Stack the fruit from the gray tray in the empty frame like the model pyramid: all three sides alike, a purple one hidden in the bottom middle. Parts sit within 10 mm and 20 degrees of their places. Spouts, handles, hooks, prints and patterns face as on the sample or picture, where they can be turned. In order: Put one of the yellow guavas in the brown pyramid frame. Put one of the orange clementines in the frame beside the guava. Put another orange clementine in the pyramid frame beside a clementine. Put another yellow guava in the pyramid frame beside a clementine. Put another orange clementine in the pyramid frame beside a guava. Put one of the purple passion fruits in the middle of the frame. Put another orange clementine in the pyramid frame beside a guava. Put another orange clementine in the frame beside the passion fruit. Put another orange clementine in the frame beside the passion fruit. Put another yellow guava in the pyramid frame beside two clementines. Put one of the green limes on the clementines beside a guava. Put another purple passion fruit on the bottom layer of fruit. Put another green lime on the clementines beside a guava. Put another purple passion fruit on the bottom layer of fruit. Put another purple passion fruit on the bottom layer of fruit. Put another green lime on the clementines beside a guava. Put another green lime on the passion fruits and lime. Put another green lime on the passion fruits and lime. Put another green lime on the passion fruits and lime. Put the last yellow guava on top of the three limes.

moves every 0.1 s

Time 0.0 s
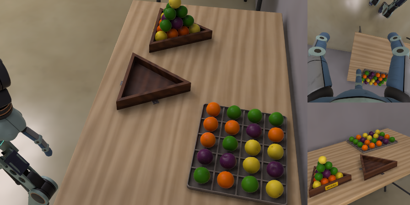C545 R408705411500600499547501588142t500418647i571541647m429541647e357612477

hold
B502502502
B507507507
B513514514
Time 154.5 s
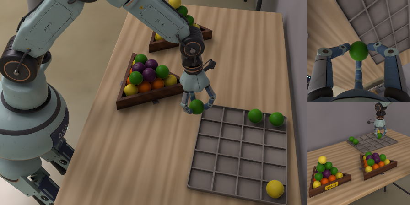C545 R532743495513599495526491404047t500468646i528516646m473516646e454631499

R470489546502497503500
R470489546501498504500
R471489546501498504500
R471489546501497503500
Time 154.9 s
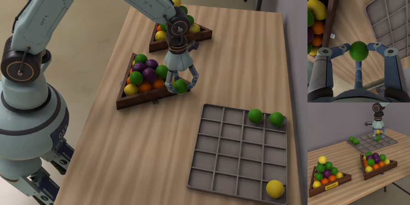C545 R519738516509600496529494405047t500468646i528516646m473515646e445624506

R470489546501497503500
R470490546501497503500
R471490546502497503500
R471489547502497504500
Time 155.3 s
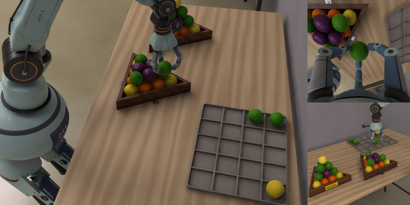C545 R506734536506600498534496406047t500468646i528516646m473515646e437620512

R471490545501498504500
R471490545501498503500
R471492545501497503500
R474498541
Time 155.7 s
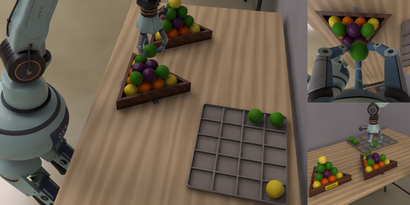C545 R494730556502600499538498407047t500468646i528516646m473515646e433618517

R479505534
R486511522501500501500
R494514510
R499509503
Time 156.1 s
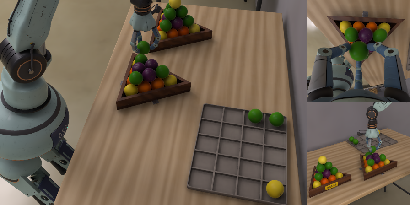C545 R489735564501600499538499407047t500468646i528516646m473515646e433619521

Ri489495496m510494497
hold
hold
hold
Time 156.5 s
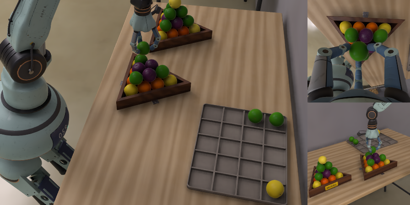C545 R489735564501600500538499407047t500469646i527516646m472515646e434619521

R500507500
R500514500501500500500
R500517500
R500516500i491494497
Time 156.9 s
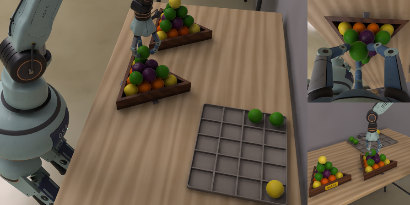C545 R489741564501600500538500407047t500469646i527516646m472515646e436621523

R500513500
R500509500t500506499i493495498m508496498
R500506500t500502499i497499499m503499499
R500503500t500499500i501501500m499500500
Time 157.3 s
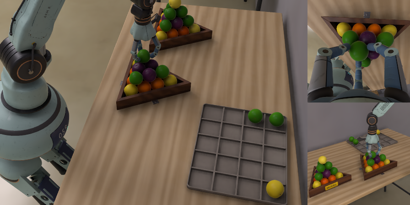C545 R489745564501600500538500407049t500468646i528517646m472516647e438622524

Rt500497500i502502500m497502500
Rt500497500i502502500
Rm498501500
Ri501500500
R500499500t500499500i501500500m499501500
R500491499
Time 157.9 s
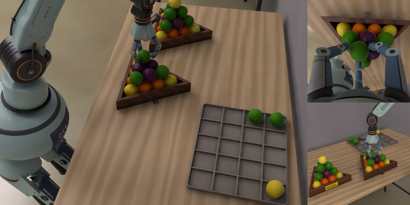C545 R489745564501600500538500407055t500464646i530518646m469517647e438622524

R503482498t500499500i501500500
R512475493500499499500
R524473487
R535483480500499498500
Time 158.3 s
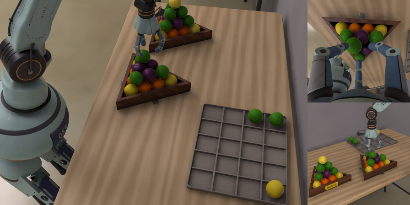C545 R494735561502600501538500408056t500464646i531518646m468518647e436620520

R543495476500498496500
R547504474499498496500
R548508473499498496500
R548510473499498495500
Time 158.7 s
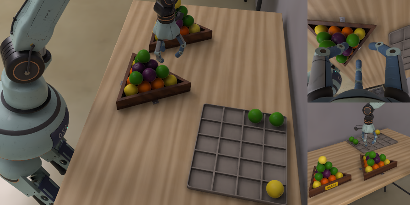C545 R514735550507600500541497409057t500463646i531518646m468518647e444624518

R546510474500497495500
R546510474500497495500
R546510474499498495500
R546510474499498495500
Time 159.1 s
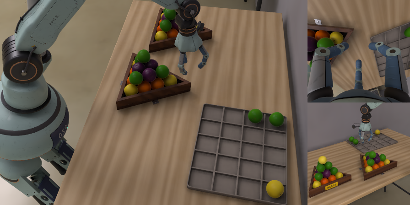C545 R534739537513599500544494410057t500463646i531518646m468518647e454632516

R547510474500498495500
R546511474500498495500
R546511474499498495500
R547510473499498495500
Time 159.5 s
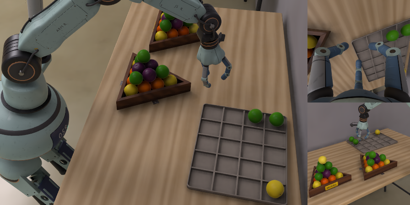C545 R554744525519598500546491412057t500463646i531518646m468518647e465643512

R547510474500498495500
R546511474500498495500
R546512474499498495500
R546515476499498495500
